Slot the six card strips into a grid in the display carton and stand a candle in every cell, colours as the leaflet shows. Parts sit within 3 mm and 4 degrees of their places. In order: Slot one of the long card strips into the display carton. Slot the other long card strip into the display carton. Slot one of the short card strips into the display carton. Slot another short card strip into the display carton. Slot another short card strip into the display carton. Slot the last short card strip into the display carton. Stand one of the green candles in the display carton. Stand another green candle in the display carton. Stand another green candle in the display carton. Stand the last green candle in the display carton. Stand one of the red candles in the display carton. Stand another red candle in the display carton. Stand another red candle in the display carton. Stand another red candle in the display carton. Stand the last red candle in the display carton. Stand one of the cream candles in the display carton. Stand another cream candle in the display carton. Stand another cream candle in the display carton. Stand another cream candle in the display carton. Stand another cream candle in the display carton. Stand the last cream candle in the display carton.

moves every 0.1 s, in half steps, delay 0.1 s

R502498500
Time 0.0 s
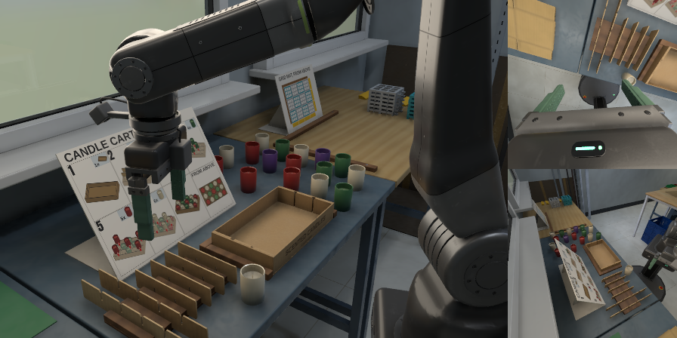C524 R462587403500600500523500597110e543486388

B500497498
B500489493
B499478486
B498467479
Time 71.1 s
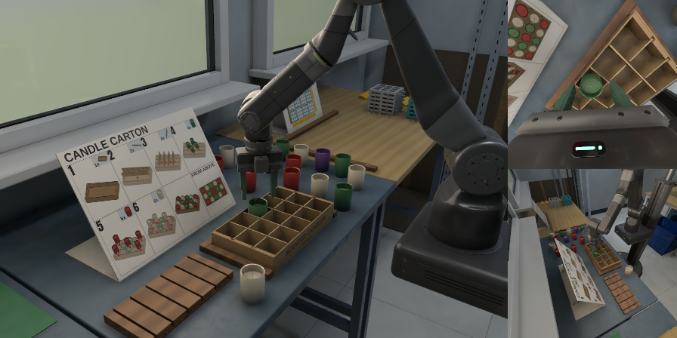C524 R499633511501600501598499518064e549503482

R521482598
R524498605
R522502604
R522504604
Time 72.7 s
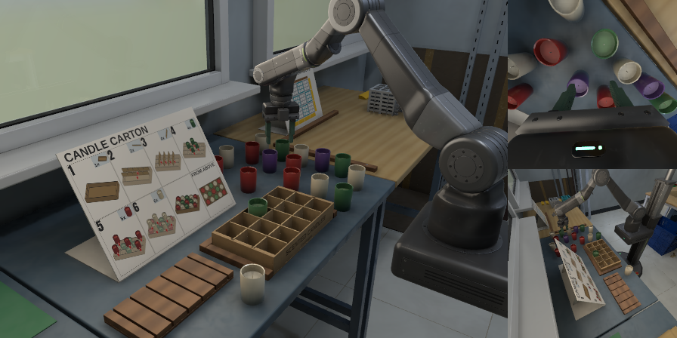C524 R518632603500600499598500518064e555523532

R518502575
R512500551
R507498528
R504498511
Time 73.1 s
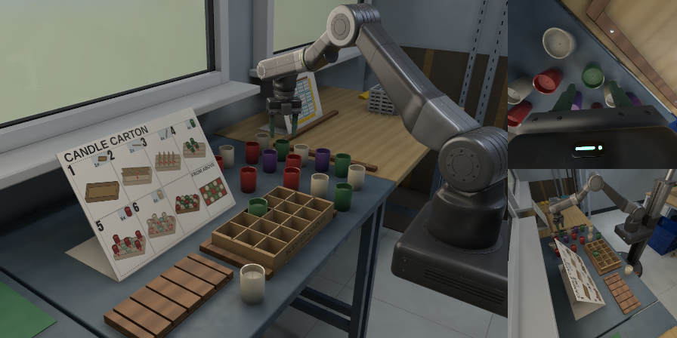C524 R521633617500600499598500518064e557532542

hold
hold
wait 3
R499498496
hold
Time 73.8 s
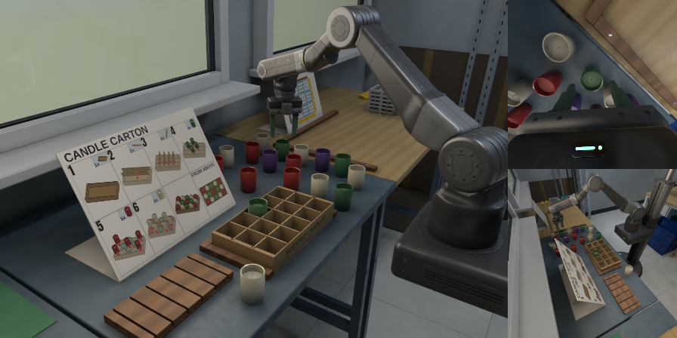C524 R521633618500600500598500518064e557533543

hold
hold
R498508498
R498518498
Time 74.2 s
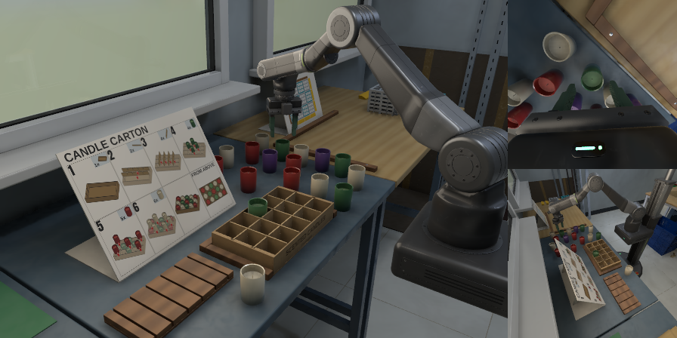C524 R521633618500600500598500518064e557533543

R498532498
R500538498
R500530498
R500516498
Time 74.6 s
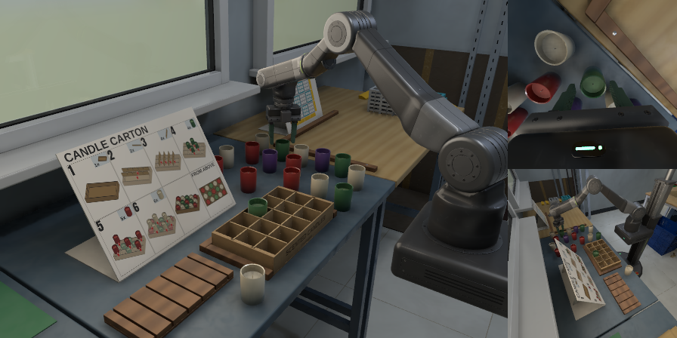C524 R520640618500600500598500518064e555537544

R501508496
hold
hold
R500496498500500500476
hold
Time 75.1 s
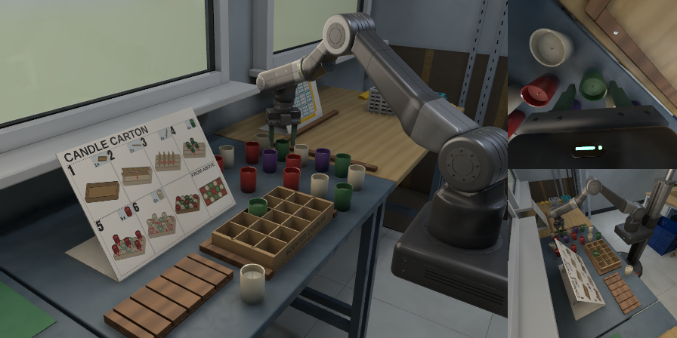C524 R520642618500600500598500518064e555538545

hold
hold
hold
R500498498
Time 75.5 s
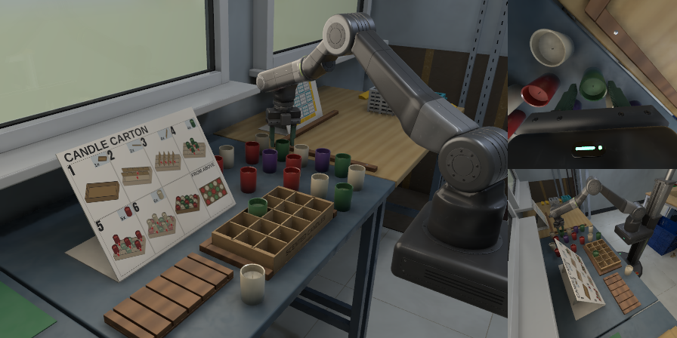C524 R520642618500600500598500518049e555538545

R500496498
R500482498
R500460498
R501428496
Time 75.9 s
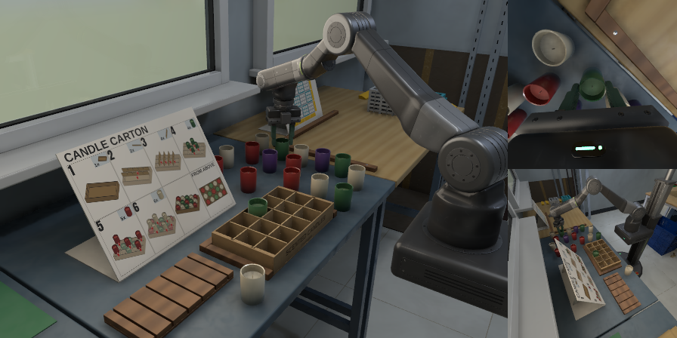C524 R520640618500600500598500518049e555537545

R500408488
R500412457
R499434422
R497460400
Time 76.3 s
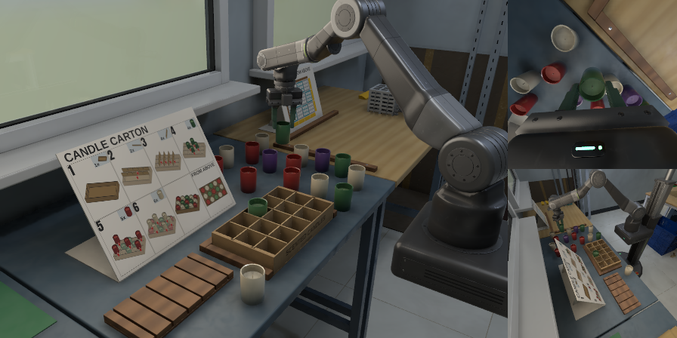C524 R520623612500600500598500518049e558527539

R497480389
R498494387
R500498388
R500500388
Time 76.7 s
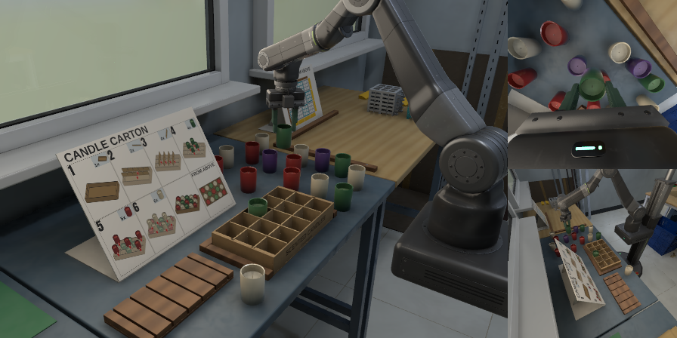C524 R520619585500600500598500518049e561509520

R500500388
R498500387
R497500389
R499500390
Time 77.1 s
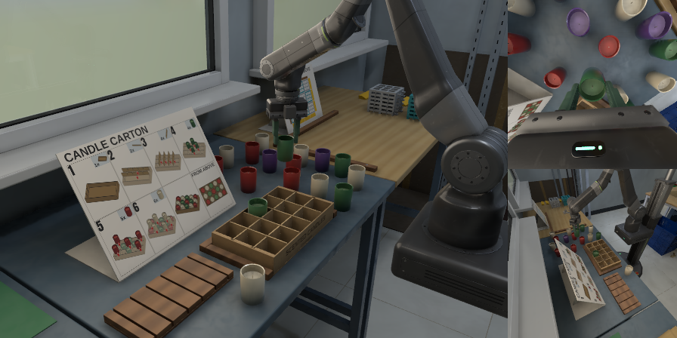C524 R519620564500600500598500518049e563502510

R500500388
R500500388
R500500388
R499500390
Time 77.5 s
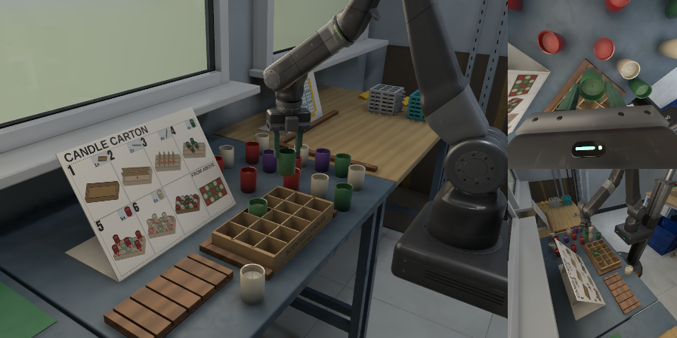C524 R519620540500600500598500518049e565496496

R499500392
R499502402
R500500418
R501498443
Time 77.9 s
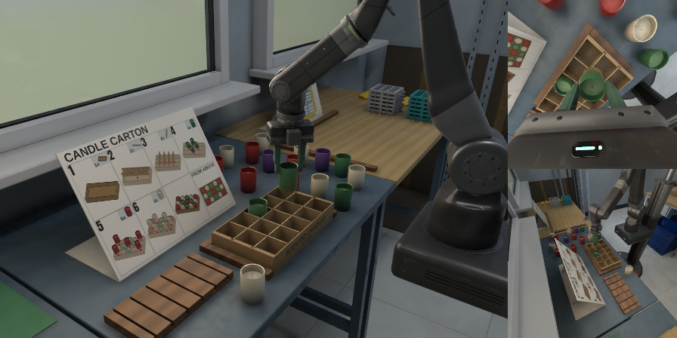C524 R518621515500600500598500518049e569492482

R501500465
R501500484
hold
hold
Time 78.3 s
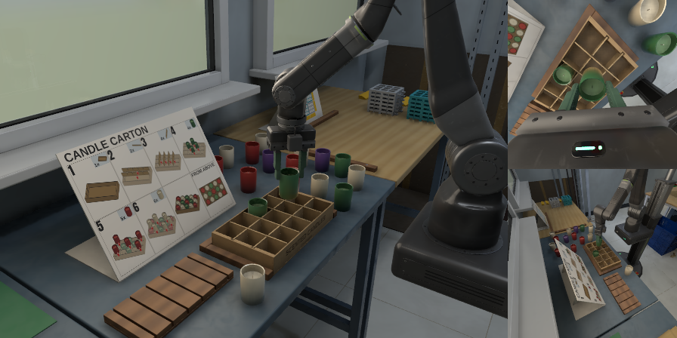C524 R518621510500600500598500518049e569491480

hold
hold
hold
R502498502
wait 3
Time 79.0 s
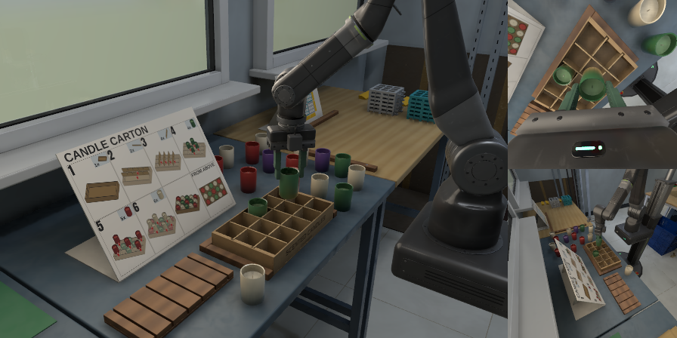C524 R518621511500600500598500518049e569491480

R504514501
R504528499
R502536498
R502538498500502502500
R502538500
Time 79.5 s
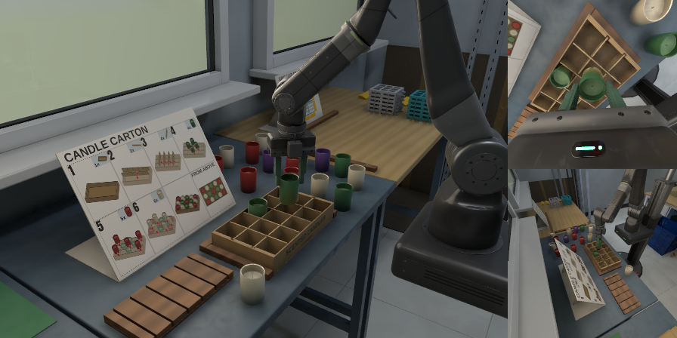C524 R518626511500600500598500518049e565493481

R502538500
R502542500
R502544498
R502534498
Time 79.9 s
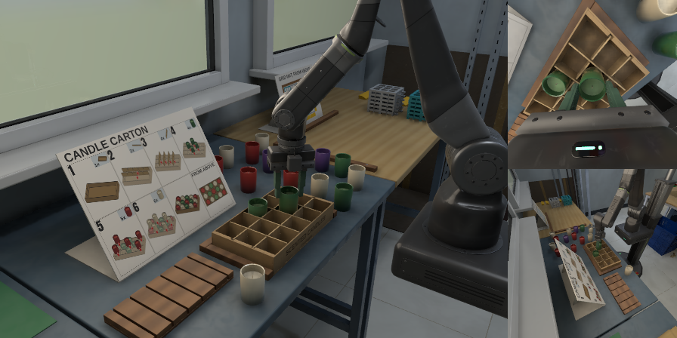C524 R518636511499600499598501518049e558497484

R502520498
R502508500
hold
hold
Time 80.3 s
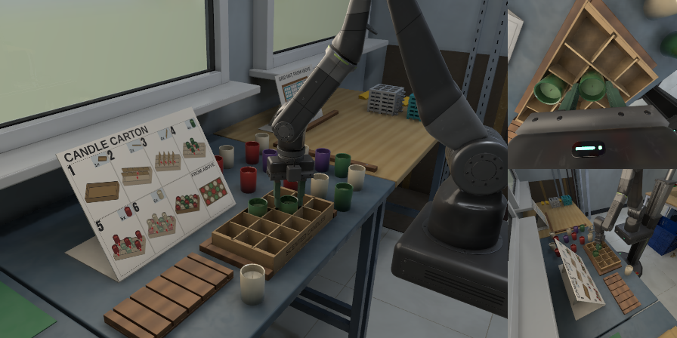C524 R518641511499600499598501518049e553500485

R502500500500500500515
hold
hold
hold
hold
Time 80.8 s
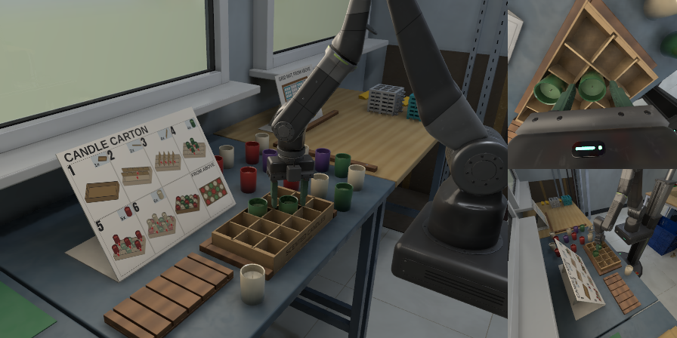C524 R518641511499600499598501517064e553501485

hold
R502490498
R502474498
R510456512
R522442533
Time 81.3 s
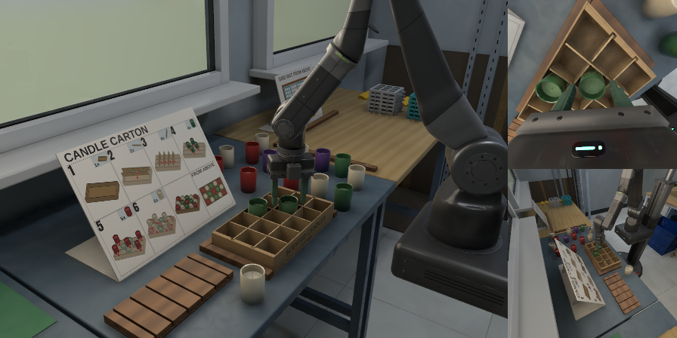C524 R518639511499600499598501518064e555499484

R540450557
R552472578
R558492589
R559502593
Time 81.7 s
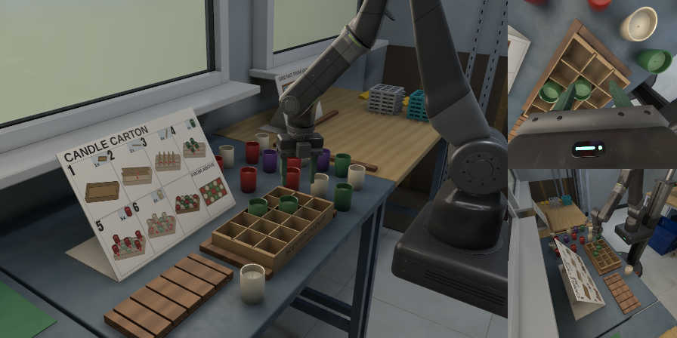C524 R526629522499600499598501518064e566494489

R561506592502500498500
R561506592
R559504591
R559504591
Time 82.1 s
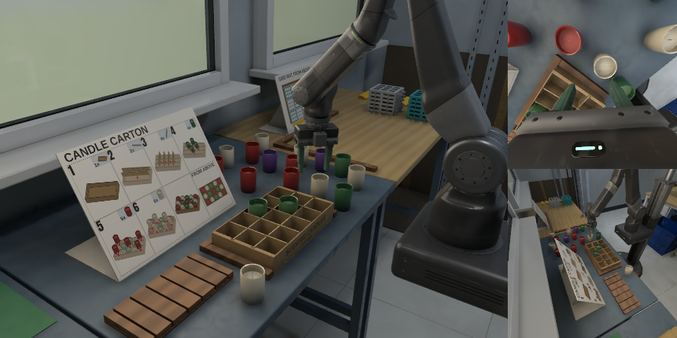C524 R539630543499600499598501518064e570495500

R559506591
R559506593
R559504593
R559504591
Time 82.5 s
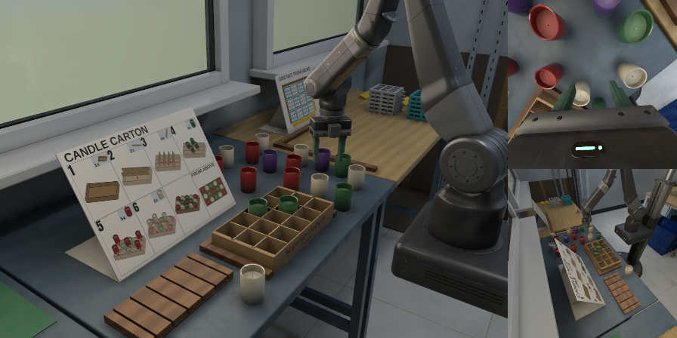C524 R552631563499600499598501518064e574498512

R557504585
R549504573
R538502554
R524502535
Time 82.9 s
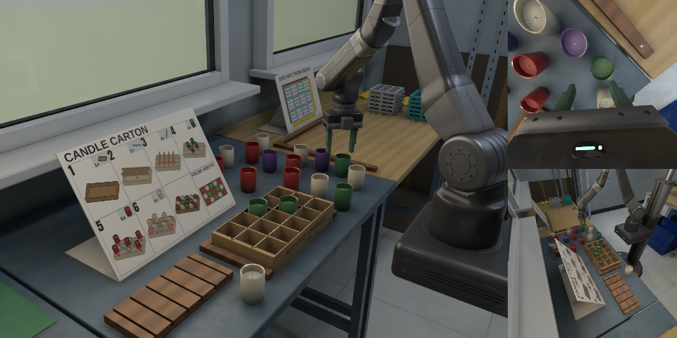C524 R564632582499600499598501518064e579503524

R513500519502500498500
hold
hold
hold
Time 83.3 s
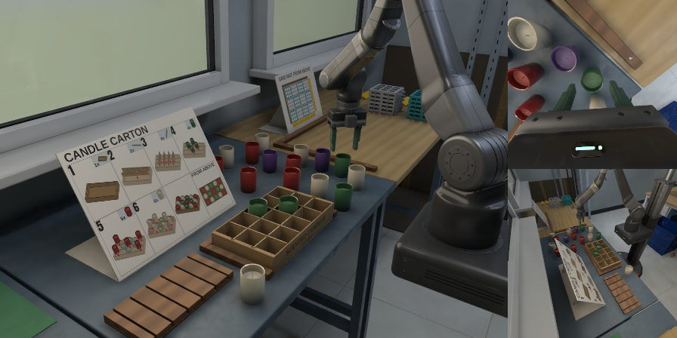C524 R567633587500600500598500518064e581504527

hold
hold
R499498496
hold
hold
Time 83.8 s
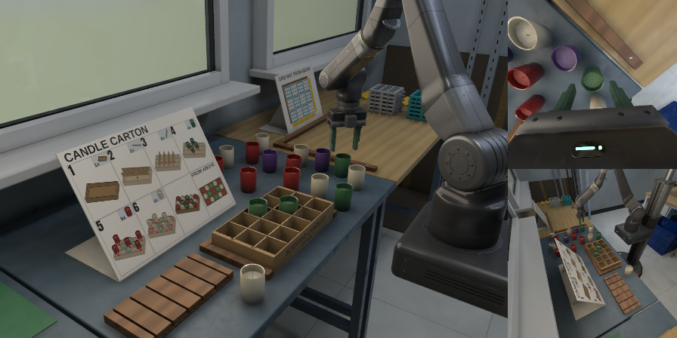C524 R567633587500600500598500518064e580504527

hold
R501508496
R501520494
R501532494
R503536496500498500500
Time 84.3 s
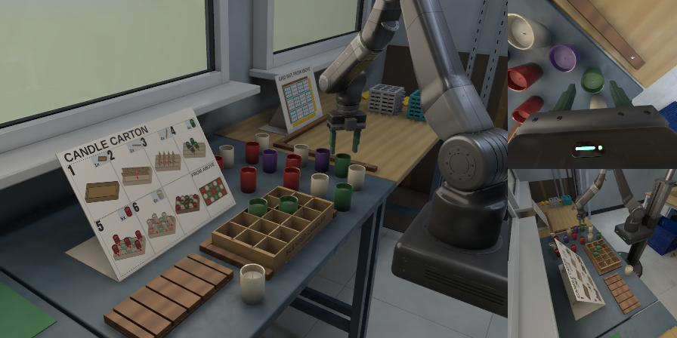C524 R567636586500600500598500518064e580505528

R503530496
R501518496
R501508496
hold
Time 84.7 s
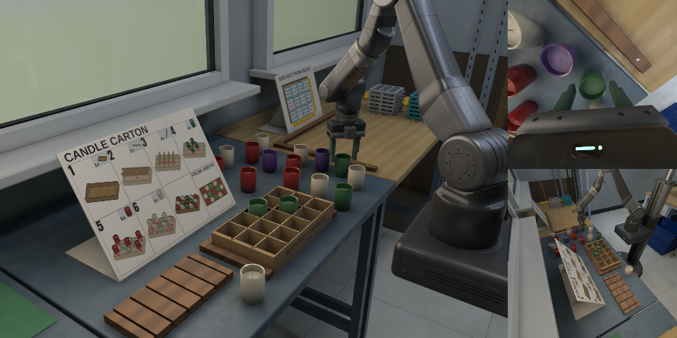C524 R567642586500600500598500518064e578508532

R500498498
R500498498500500500476
hold
R500498498
hold
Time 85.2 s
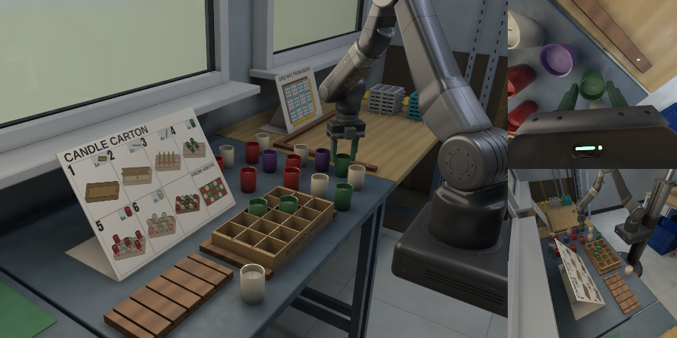C524 R567642586500600500598500518048e578509532

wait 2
R500494498
R500482498
R500462498
R501432496
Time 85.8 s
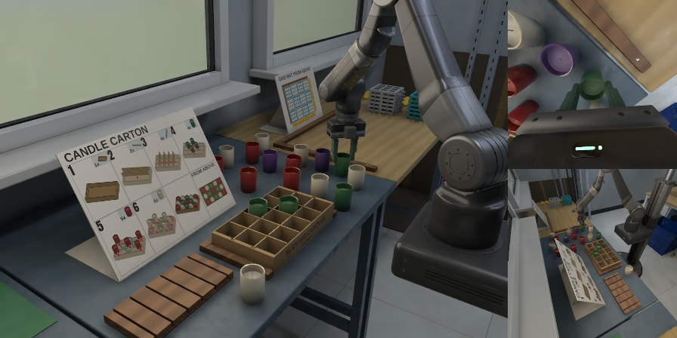C524 R567641586500600500598500518048e578508531

R496410489
R483414462
R468434433
R460460413
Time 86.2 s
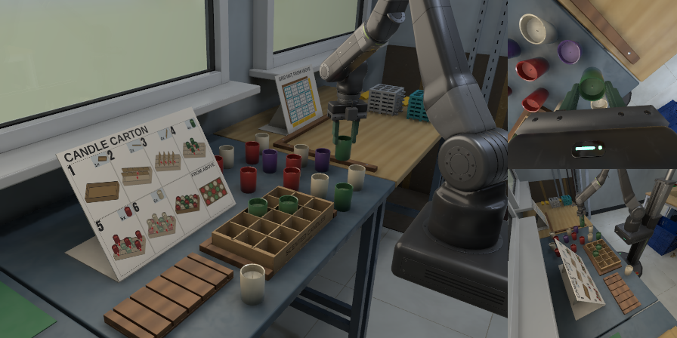C524 R566624583500600500598500518048e583499520

R456480402
R455494399
R455498399
R455500399
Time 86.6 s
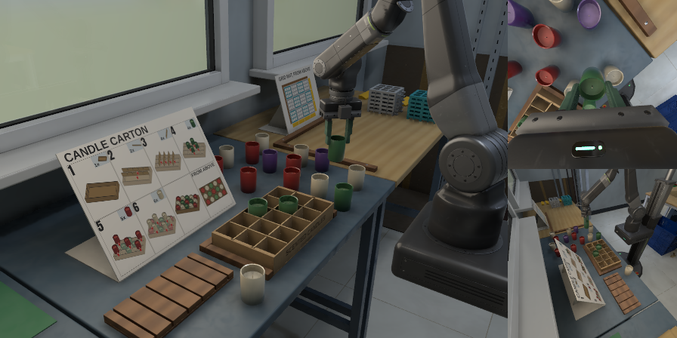C524 R555619560501600500598499518048e582491502

R454502401
R454502401
R453502399
R453502399
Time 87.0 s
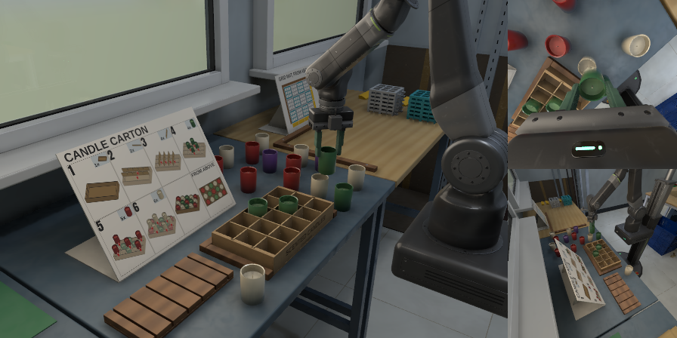C524 R546619541501600500598499518048e580489493

R454502401
R454500401
R454500401
R454502401
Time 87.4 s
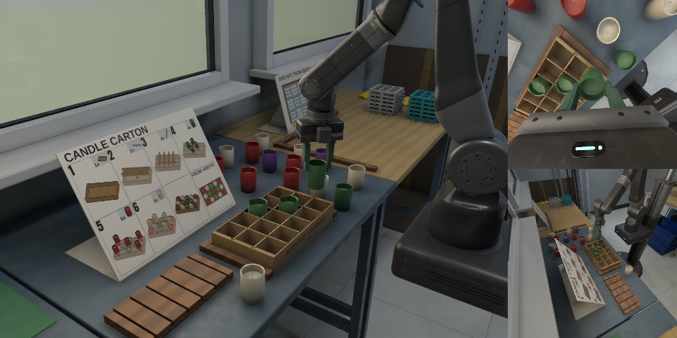C524 R534620516501600501598499518048e578488481

R454504401
R458502412
R465500428
R475500450
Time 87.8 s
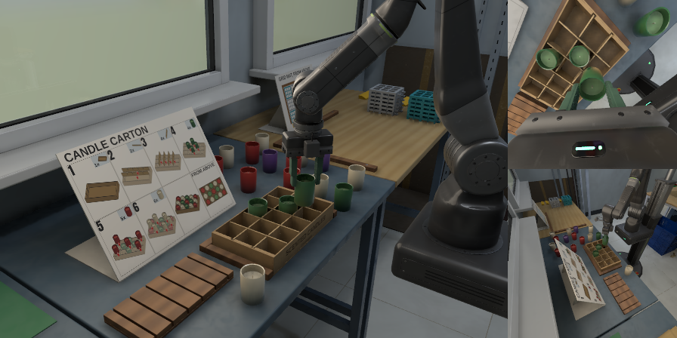C524 R525621497501600501598499518048e575488473

R485500471
R493500486
hold
hold
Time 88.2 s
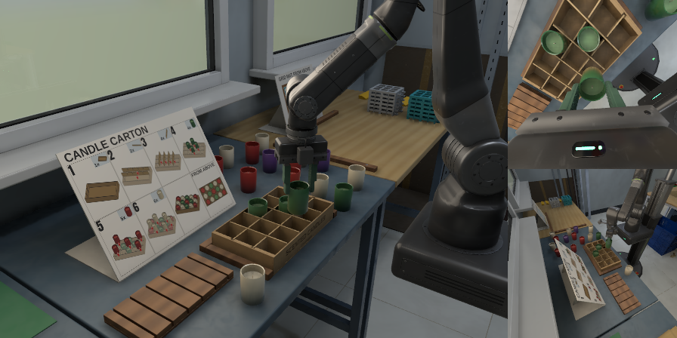C524 R522621491500600500598500518048e574488471

hold
R502498500
hold
R504498503
hold
R502500502
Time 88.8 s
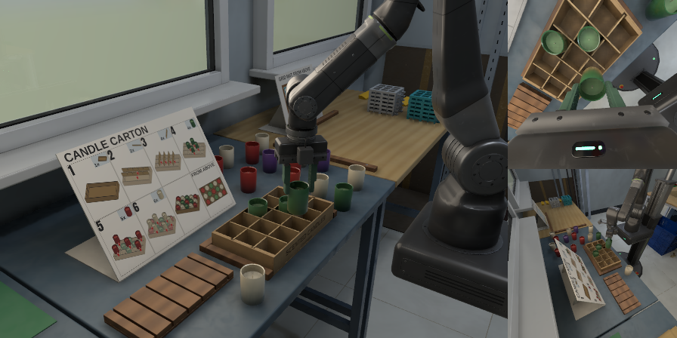C524 R522621491500600500598500518048e574488471

hold
hold
R502512498
R502526498
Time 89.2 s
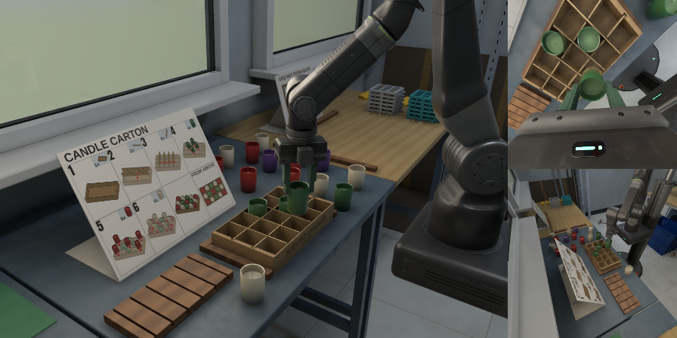C524 R522621491500600500598500518048e574488471

R500536498
R500538498
R502538498
R502538500
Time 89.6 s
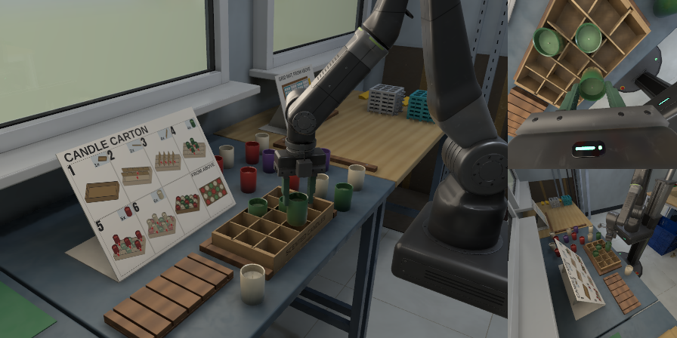C524 R522630491500600500598500518048e567491472

R502542500
R502544500
R502534500
R502522500
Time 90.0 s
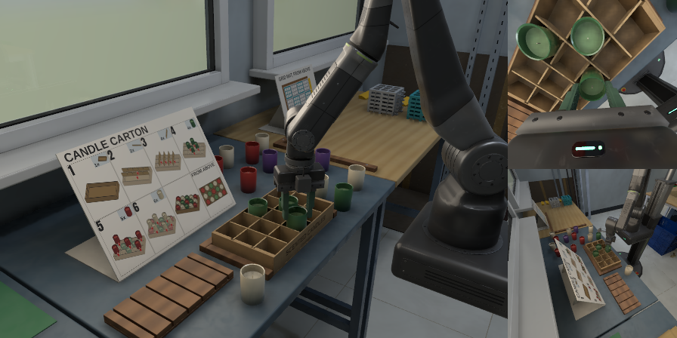C524 R522639491500600500598500518048e558496472

R502508500500502502500
hold
R504500501500500500500
hold
R502500500500500500516
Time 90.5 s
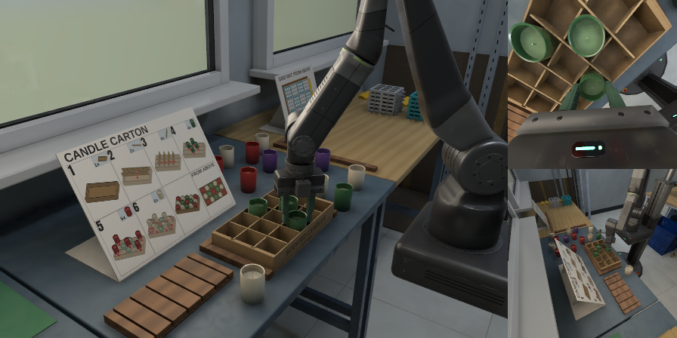C524 R522641491500600500598500518048e555498472

hold
hold
hold
R502496500
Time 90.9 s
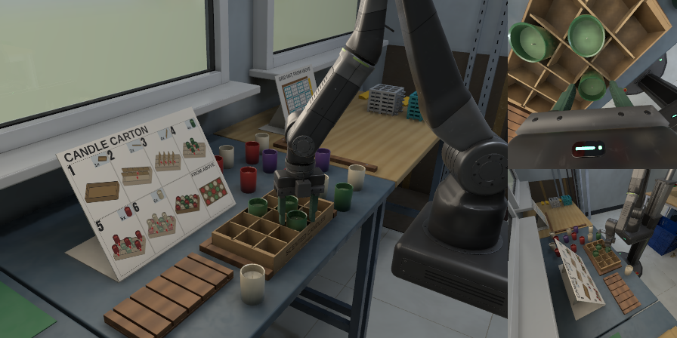C524 R522641491500600500598500518064e555498472

R502484500
R504470501
R511448508
R520436520
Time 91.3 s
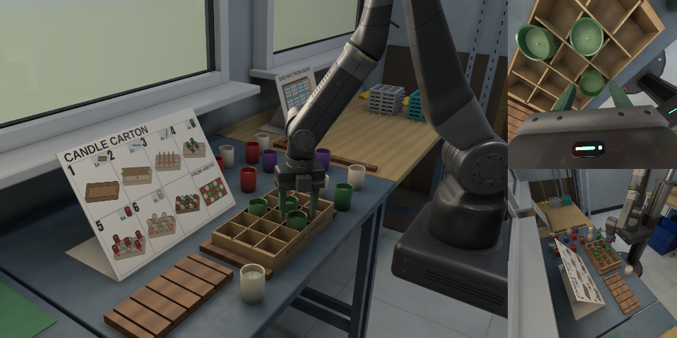C524 R522637491500600500598500518064e558496472

R538456544
R556486566
R563504576
R565508576
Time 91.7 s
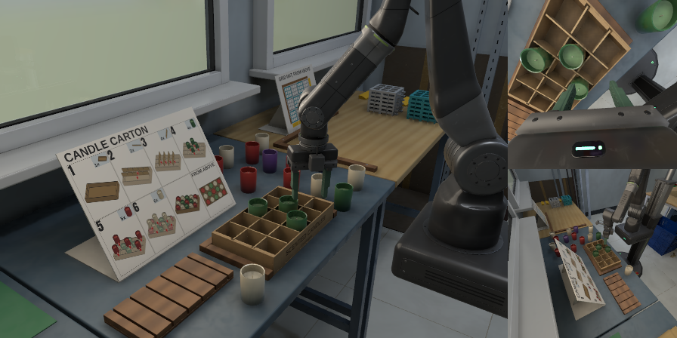C524 R532629502500600500598501518064e570490476

R565508574
R565508574
R565508576
R563508574
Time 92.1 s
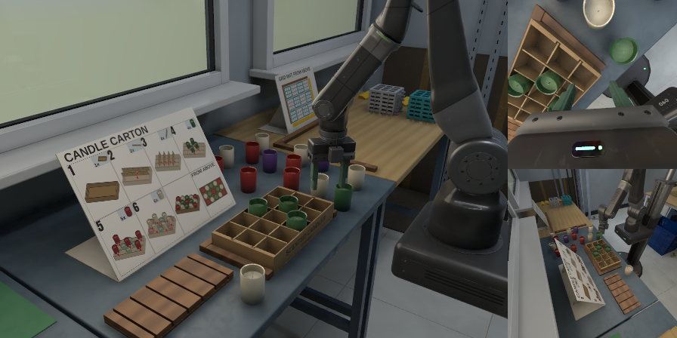C524 R546631518499600499598501518064e574490486

R555506564
R545506552
R530504534
R518502520
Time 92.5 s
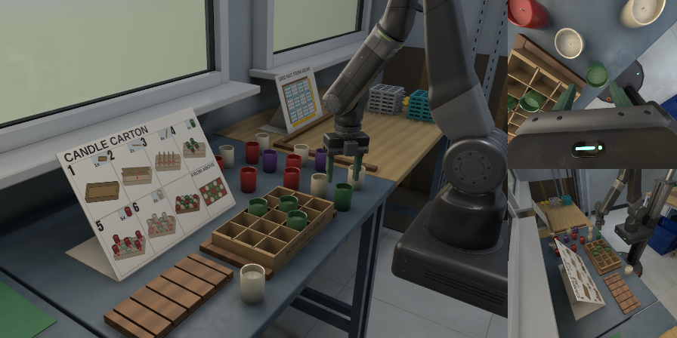C524 R557633531499600499598501518064e577491495

R509500508
hold
hold
hold
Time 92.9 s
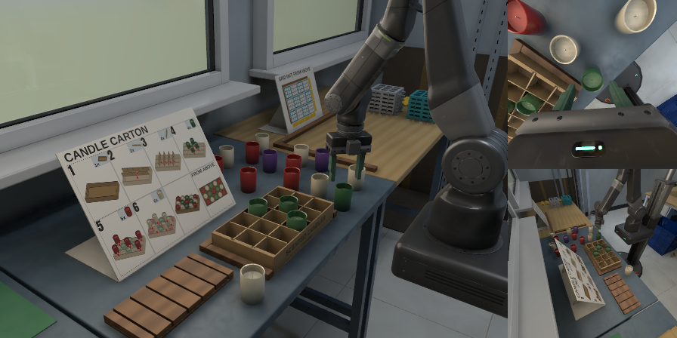C524 R558633533500600500598500518064e577491497

hold
hold
hold
R500500498
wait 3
R500510498
R501520496
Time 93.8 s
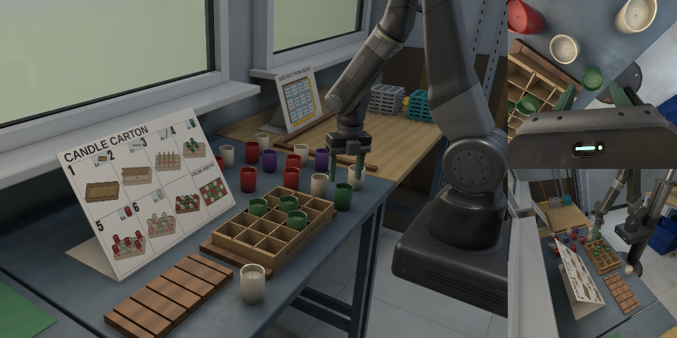C524 R558634533500600500598500518064e576492497

R501532496
R502538498
R502532498
R500520498
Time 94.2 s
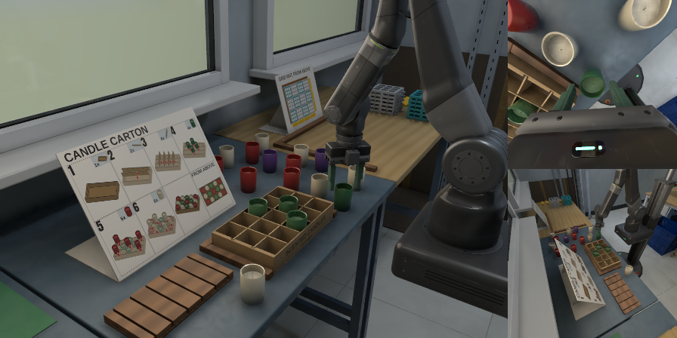C524 R558640532500600500598500518064e571495501

R500508498
hold
R502500500
R502500500502500500477
hold
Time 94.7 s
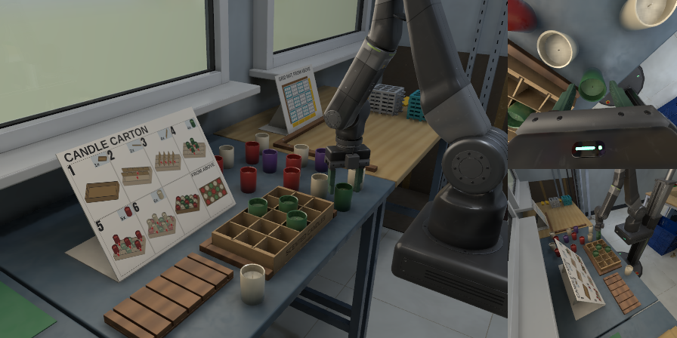C524 R558642532500600500598500518064e569496503

R500498498
hold
hold
hold
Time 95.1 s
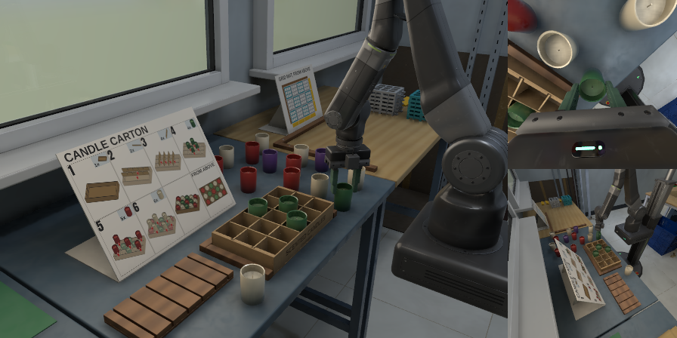C524 R558642532500600501598500518049e569496503

R500490500
R500474500
R500446498
R499416496
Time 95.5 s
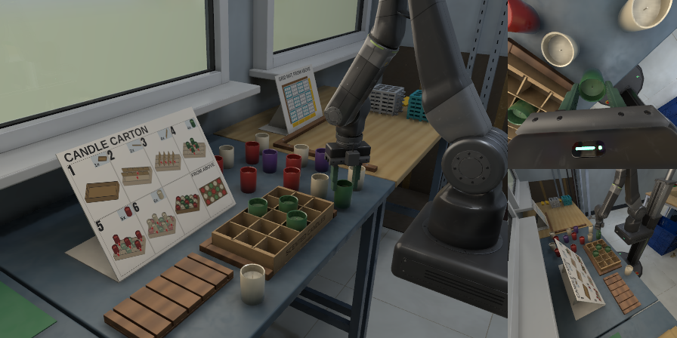C524 R558638532500600501598500518049e571495501

R483408482
R455424461
R430452443
R419476433
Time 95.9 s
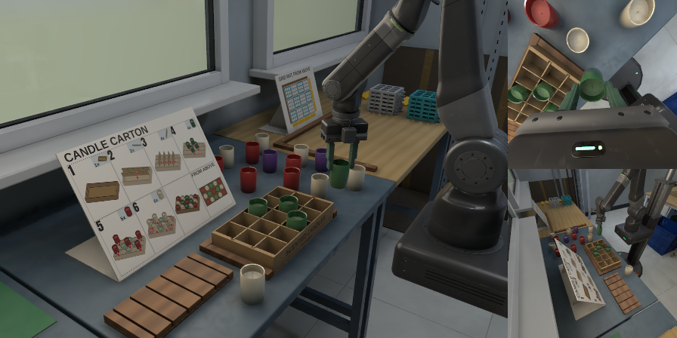C524 R551621527500600501598500518049e585487487

R414492430
R412500430
R412504430
R414506428
